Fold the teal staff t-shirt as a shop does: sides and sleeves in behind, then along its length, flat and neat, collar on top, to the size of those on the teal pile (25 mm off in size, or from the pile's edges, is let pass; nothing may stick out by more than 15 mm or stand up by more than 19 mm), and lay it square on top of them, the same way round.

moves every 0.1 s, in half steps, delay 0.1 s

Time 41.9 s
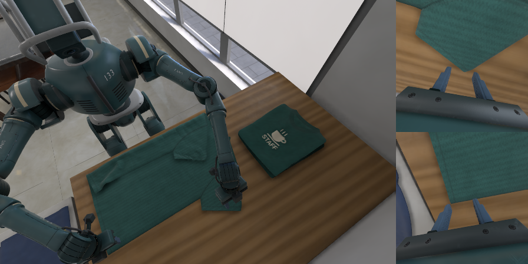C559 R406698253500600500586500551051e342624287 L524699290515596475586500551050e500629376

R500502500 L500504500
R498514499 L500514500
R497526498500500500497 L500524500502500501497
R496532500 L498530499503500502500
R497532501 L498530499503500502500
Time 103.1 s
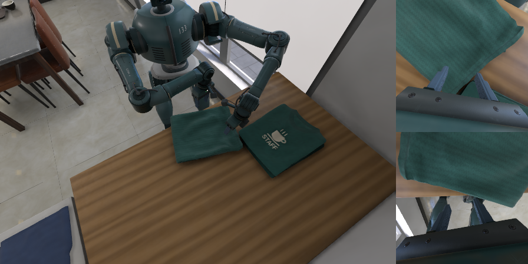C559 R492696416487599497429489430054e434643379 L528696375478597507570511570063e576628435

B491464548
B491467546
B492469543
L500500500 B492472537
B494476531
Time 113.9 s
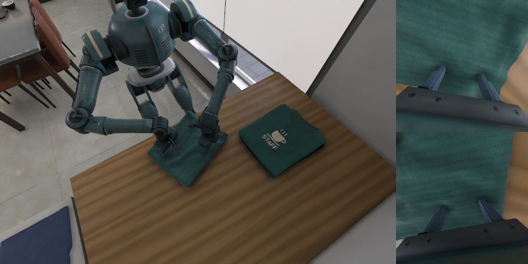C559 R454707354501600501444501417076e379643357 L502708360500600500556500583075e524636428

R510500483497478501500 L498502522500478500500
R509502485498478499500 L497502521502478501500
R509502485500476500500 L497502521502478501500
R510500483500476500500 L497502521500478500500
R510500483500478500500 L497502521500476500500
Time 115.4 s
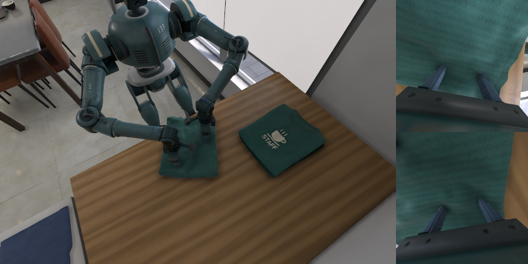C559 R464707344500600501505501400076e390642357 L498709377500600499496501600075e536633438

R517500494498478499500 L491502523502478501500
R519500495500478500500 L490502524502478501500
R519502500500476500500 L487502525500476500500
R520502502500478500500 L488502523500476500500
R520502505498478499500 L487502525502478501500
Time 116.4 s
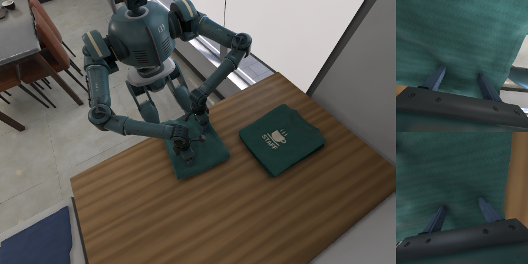C559 R474707345500600501546501411076e400642359 L491709390500600500454500589075e540633442

R508500502
L498500503502498501500
hold
hold
hold
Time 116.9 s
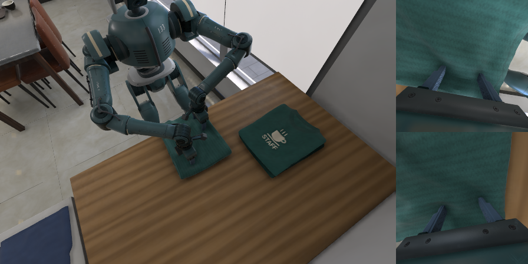C559 R476707345500600501551501414076e402642359 L490709392500600500449500586075e541633443

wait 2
L500502500
hold
R500502500 L499502502
R499502506498498499500 L496502507
R497500510 L494502510500498500500
R496500511 L493502512
R496502511500498500500 L492502514502498501500
R497502512 L492500514502498501500
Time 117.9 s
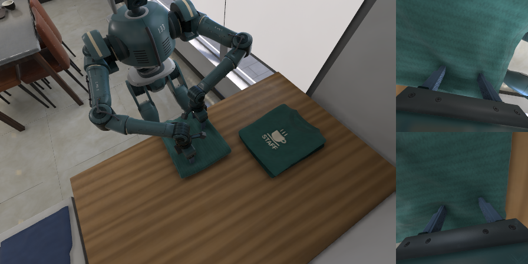C559 R475707347500600500552500415076e401642359 L489709394500600500448500585075e541633444

R497502510500498500500 L492500514
R496500511 L493502512500498500500
R497500510500498500500 L494502510500496500500
hold
hold
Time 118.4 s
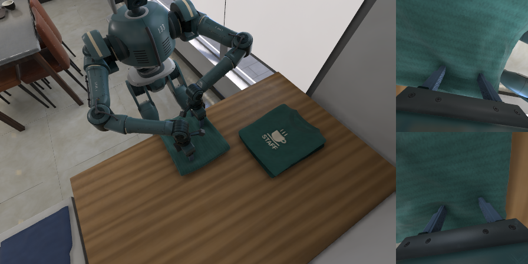C559 R474707350500600500554500416076e400642359 L487709397500600500446500584075e541633444

R500502500
hold
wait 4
R500478500 L500478500
R497458501497500501504 L502456501502502501504
R481458508496502500500 L509456496498502499500
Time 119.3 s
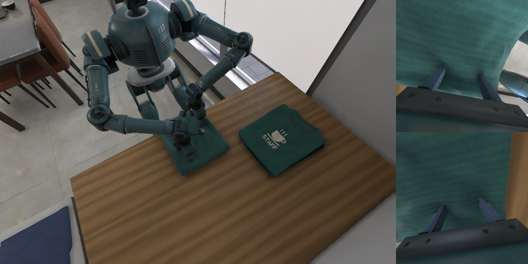C559 R474706350500600500554500416076e399641359 L487707397500600500446500584075e542632444

R465470516495502497507 L519466495497502498504
R454476519494502494500 L522472494497502498500
R453476521493502496503 L523474493495502497504
R454476519493502496500 L525474494495502497500
R454478519495502497504 L526474492495502497503
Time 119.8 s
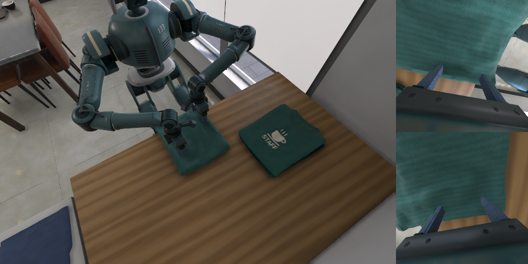C559 R465697354503600494553493415087e388637356 L492698396501600497448503585087e544627447

R455478520495502497500 L523474493496502495500
R458478519495502497500 L522476494
R472488511 L514486497498500499500
R491496504
R500500500500500500500
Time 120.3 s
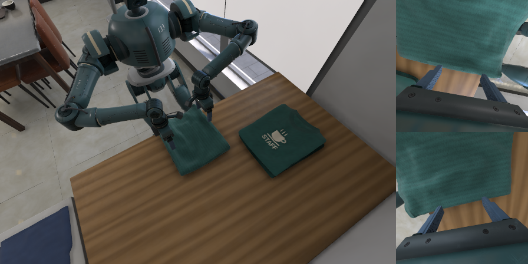C559 R454692358506599489551487415091e375634356 L497691394504600494449507586090e546624451

hold
L500500500
hold
B499500500
B491498500
B477495499
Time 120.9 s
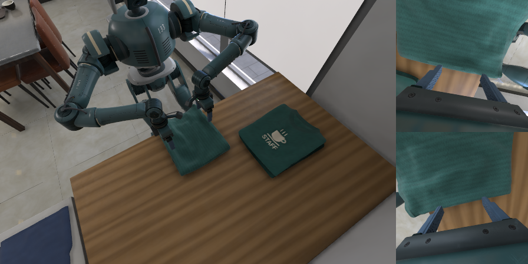C559 R454692358506599489551487415091e375634356 L497692394504600494449507586090e546624451

B462492499
B452490499
B447489499
B449489498
B456490499
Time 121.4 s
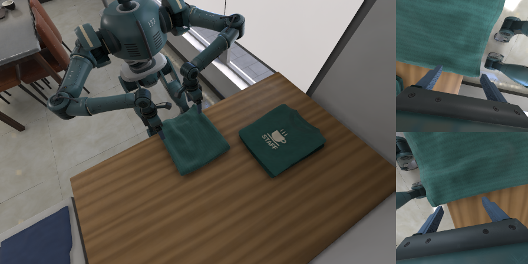C559 R439692373506599489551488415091e361634371 L483692409504600494449507586090e532624466

B469493499
B484497500
hold
hold
hold
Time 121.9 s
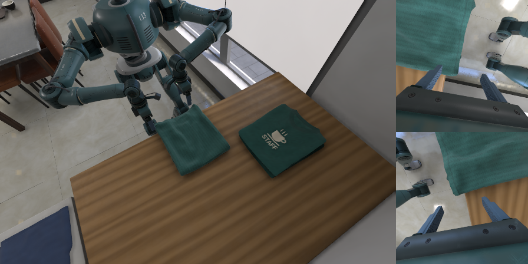C559 R429691384506599489550487415091e350634382 L473691420504600494449507586090e522623476

hold
hold
hold
R499506521492500493503 L503508511489500496503
R497512540487498487506 L504514521479500492506
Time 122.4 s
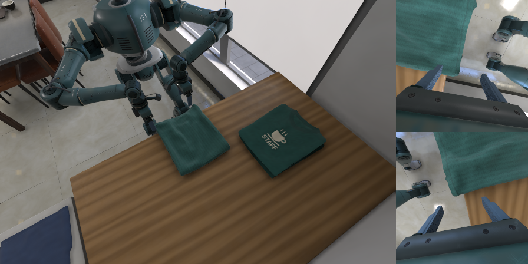C559 R429692384506599489550487415091e351634382 L473692420504600494449507586090e522624476

R497514549483498485500 L504514525476500490500
R498514547483498485503 L505514524476500490503
R499514548483498485500 L505516524476500490500
R498516547483500485503 L505518524476500490503
R500518532482500487500 L504520514477500488500
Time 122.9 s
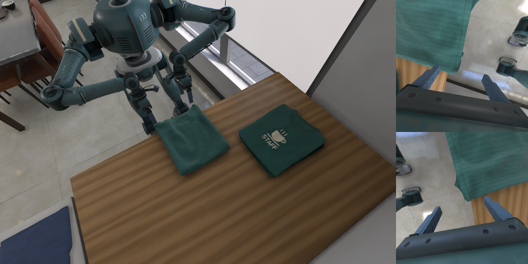C559 R429695396519595475549468419100e348638383 L474696426512595473451530582099e527626483

R501524517480498486503 L503524506477500488503
R504528505479498485500 L503528499476500486500
R504532498476500486503 L505532496474500485503
R504532493474500485500 L504532493474500485500
R505530491476500486500e503528506 L503530490478500487500
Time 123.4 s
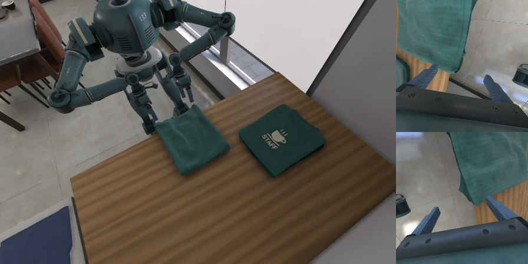C559 R429702400531585457544447427109e349645384 L475703427523584452456553572108e527633485

R507526488481500489500e511510502 L505526487481500489500
R513522489487500490500e527482493 L507524483486500492500e491508481
R517522491491498492500e570428481 L506522482490500494500e480462451
R513520478490500494500e594390479 L512518477490500494500e471432434
R514514457490502497500e580404491 L522514467491500495500e467432441
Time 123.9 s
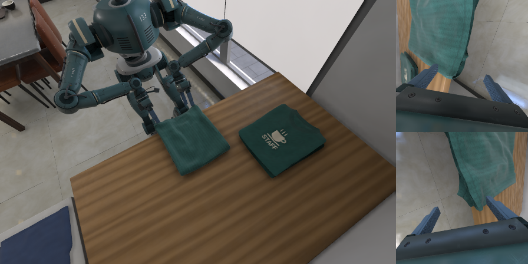C559 R432709398540573444537432437109e356642383 L477710424531573439462568563108e523636479

R519510453494502499500e551438500 L529510459493500496500e474450461
R523504453e522468502 L528504456e493484491
R526500452498500499500 L527500454e507504509
R527500454e488504500 L527500454500500500500
R523500460e487512499 L523498460
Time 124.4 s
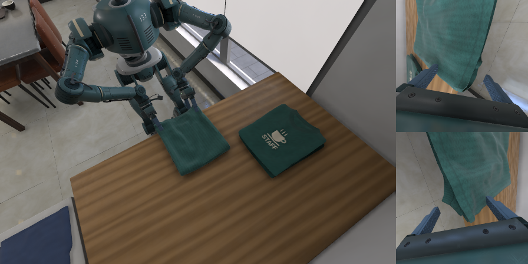C559 R438711386542568440535427441109e368627382 L484712413533569435465573559108e519627471

R512502479e491510499 L512500479
Re496506500 L504500493
hold
hold
hold
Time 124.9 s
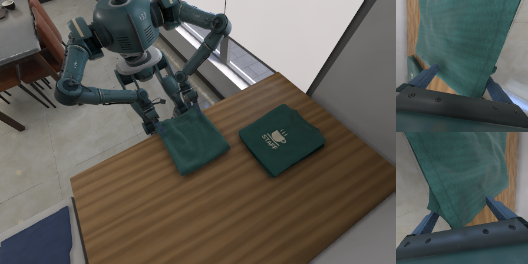C559 R441711380542568440535427441109e366629382 L487712408533568435465573559108e519626471

hold
R497494501498500499490 L499494502498500499490
R496488502497500498480 L498488503497500498480
R496486507497500498500 L498486503495500497500
R496486507497500498479 L498486503497500498481
R497486505497500498500 L499486502497500498500
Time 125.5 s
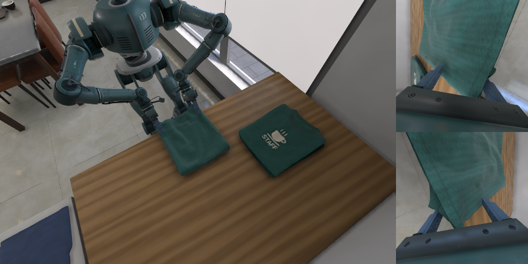C559 R440709381543566439534425443086e366629382 L486709408534566433466575557084e520626472

R497486505497500498485e507490500 L499486502497500498487
R497488505497500498500e515478502 L497488505497500498500e494490494
R497490505497500498485e521472503 L496490507497498498485e491482488
R497492505e515480502 L496492507e492486490
R497494505500500500485e506490501 L496496507500500500484e494490494
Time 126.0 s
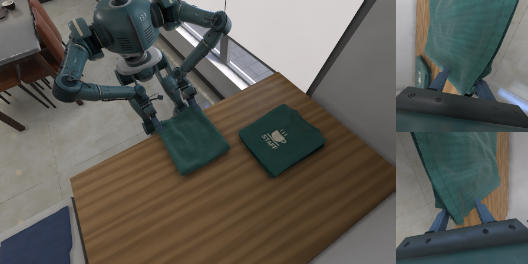C559 R439706383544563436533423445055e368624382 L486706410535563431467577554054e519623471

R496500507e511492502 L497500505e492490493
R495506509500500500485e519488504 L496506507500500500486e488490486
R495510509e527484505 L493510508e482486480
R496510507500500500490e531482507 L495510509500500500487e477484477
R496510507500500500490e532482509 L496510507e476480474
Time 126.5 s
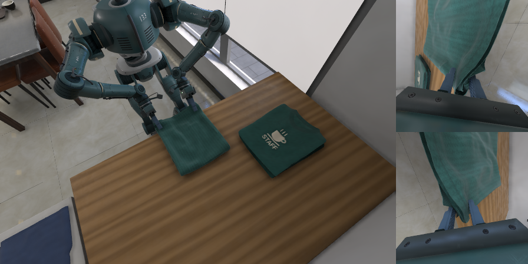C559 R438707385544563436533423446027e372621383 L484707411535563431467577554027e516620468

R496508507500500500490e532484509 L496510507500500500490e475482476
R496510507500500500490e530486508 L496510507501500498490e477482477
R494510506e527488509 L496508507e479488481
R496506502501502503497 L498506503502500501497e487494490
R499502502 L499504502e497498498
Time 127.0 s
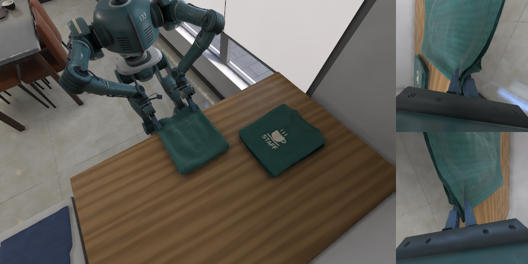C559 R437709386544563436532422446011e380617385 L484709413536563431468578554009e510616461

R499502502502500501500 Le498500499
R499504502500500500495 L499504502500500500495
R499504502502500501495 L499504502502500501495
hold
hold
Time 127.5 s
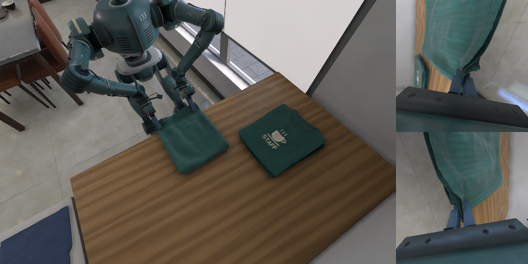C559 R437708386544563436532422446008e381617386 L484709413536563431468578554007e509616461

R496506502502500501500
hold
hold
R499506502
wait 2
R498486503508500507500e482480499 L498488503507500504500e516490516
R498468503513500510500e461466495 L497468505513502505500e529474533
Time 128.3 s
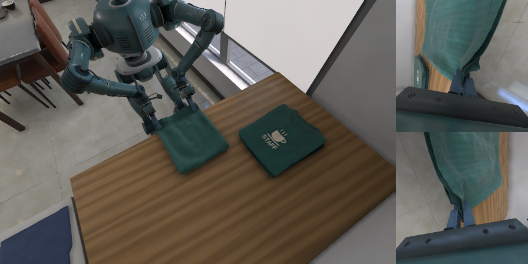C559 R437708386544562435532422446008e381617386 L484709413536563431468578554007e509615461

R500456500515500509500e449464493 L500456500514502508500e530466543
R503454495514500508500e447468495 L504452493514500508500e528466542
R505454491512498507500e453472498 L506452490512500507500e526470543
R506454490512498507500e454476499 L506454490512500507500e523476539
R507454488512500507500e458480501 L506454490512500507500e520478537
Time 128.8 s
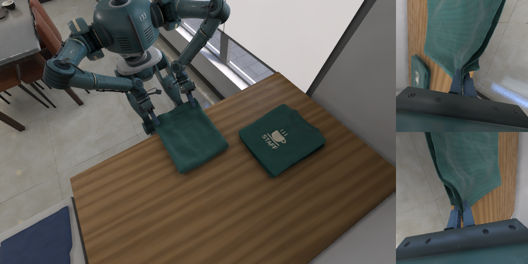C559 R437698386539573444538432438008e369608385 L484698412531573439463569563006e516608471

R508454486512500507500e464484502 L507454488512500507500e516482535
R508454486512500507500e467488501 L510456487512500507500e516486532
R508456486512500507500e471490502 L511456486512500507500e512488528
R508458486514500508500e481484505 L508456486514500508500e504482521
R509456485514500508500e489474507 L508456486514500508500e497472517
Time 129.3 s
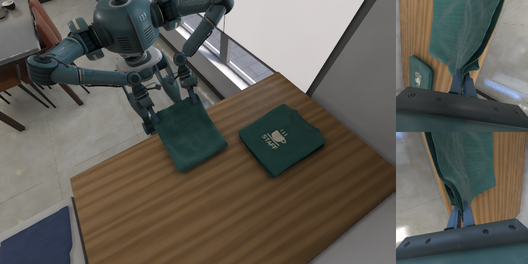C559 R439685383534581453542442430008e359604385 L486686409526581447459558570006e521603480

R509454485512500507500 L508456486512500507500
R506458485512500507500 L508456486512500507500
R507458483512502507500 L509456485512500507500
R509456485512502507500 L509458485512500507500
R509456485513500510500 L511456486515500506500
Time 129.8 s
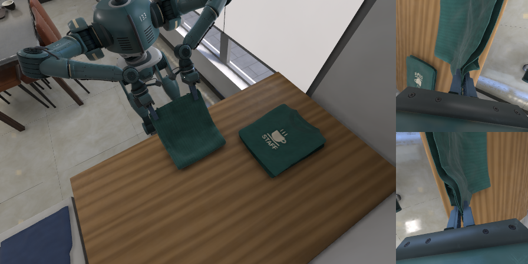C559 R442673378528589463546454424008e357598387 L488674405519588457455547576006e520597483

R509458485512500507500 L508458486512500507500
R505476491507500504500 L505476491507500504500
R501492498 L502492497
hold
R500500500
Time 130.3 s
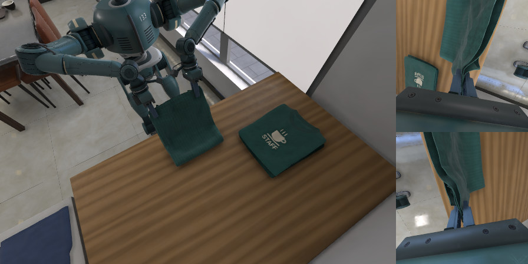C559 R443665376523593470548462421007e358596388 L490666402515592465453538580006e519595483

hold
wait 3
L499500502502500501500
hold
Le508512502
Le516532500
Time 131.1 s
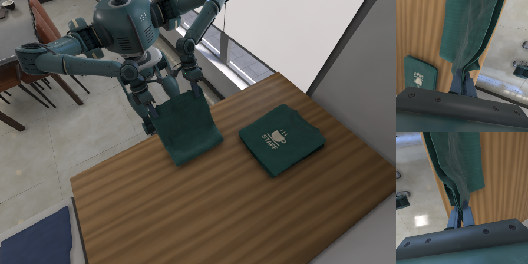C559 R443665376523592470548462421007e358596388 L490666403515593465453538580006e519595483

L502500501e519542500
Le518542501
R502490497503500502500 L503490495502500501500e511534497
R507468488507500504500 L507468488507500504500e501512494
R511448481510500506500 L511448481510500506500
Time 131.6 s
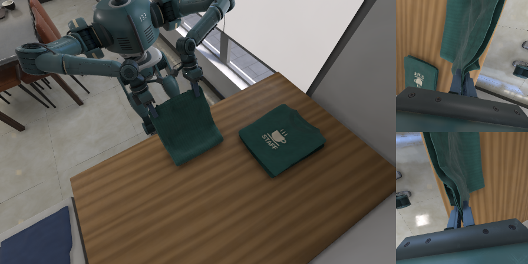C559 R444665376523593471548463420007e358596388 L490665402515593466453537580006e523604483

R512442479512500507500 L513440478512500507500
R513442478512500507500 L512442479514500508500
R513442478512500507500 L512442479514500508500
R512440479514500508500 L512440479512500507500
R508438482514500508500 L510440483515500506500
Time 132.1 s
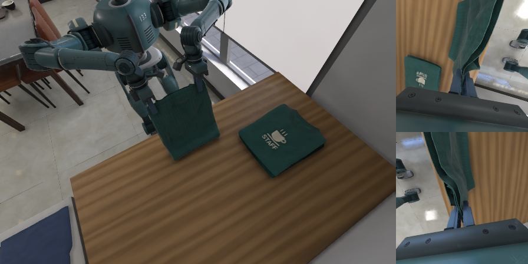C559 R447648370517597483550477417007e363593389 L494649396507597477450523584006e519601478

R508438486514500508500 L508438486515500506500
R507438488513500510500e544482517 L507438488514500508500
R500444484511498509500 L497446489514498508500
R486462476509492505500 L476464490509490505500
R470482468505486503500 L452480490503484502500
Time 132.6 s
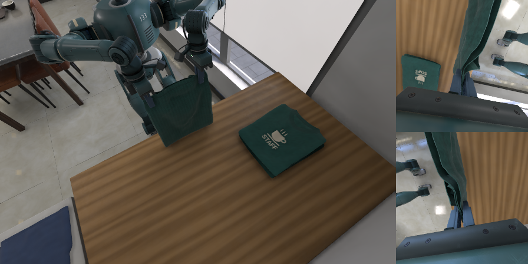C559 R449633366509599494552490415007e373590393 L495634393501599489449510585006e510596470

R460492465502482501500 L440490492502482501500
R459494464500480500500 L437494493500480500500
R458496461500480500500 L435494492500478500500
R460496462499480502500 L434494494500480500500
R459496464499480502500 L434496494502480501500
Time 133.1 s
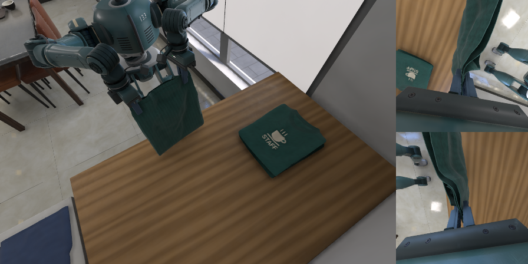C559 R438630356509600498567492426007e368592391 L478630390502600491433508574006e502592465

R458494466499480502500 L434496494502480501500
R458496468499480502500 L435496492501482503500
R456496472499484506500 L434496494499484506500e468488488
R453498477496488511500 L432498497497488510500
R451500485494490515500 L432500497495490513500
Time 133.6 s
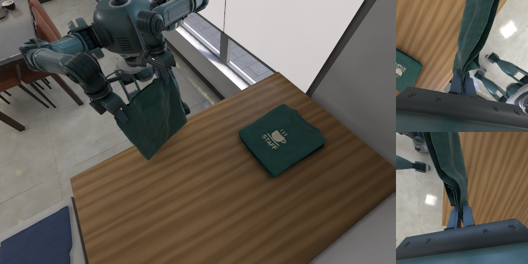C559 R426629347506600498578494438007e363594389 L460629388500600491422506562006e493590460

R450500487494492515500 L430500496495492516500
R450500487494492515500e479488504 L430502496495492516500
R449500484493492517500 L429500495495492516500
R451500485493492517500 L430500496495492516500
R450502487494492518500 L430500496495492516500
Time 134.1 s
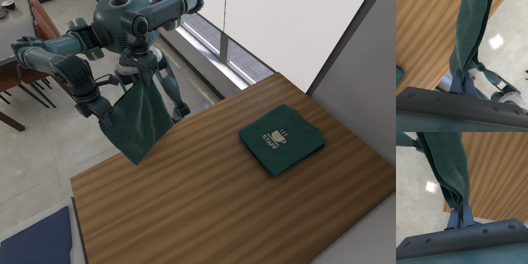C559 R413629343493599492583502445007e357592390 L441630387488598485417498556006e488590457

R450502487495492516500 L431500494494492515500
R451500485494490515500 L429498495494492515500
R451498485493490517500 L430498496495492516500
R451498485493492517500 L430498496495492516500
R451500485494492515500 L431500494495492516500
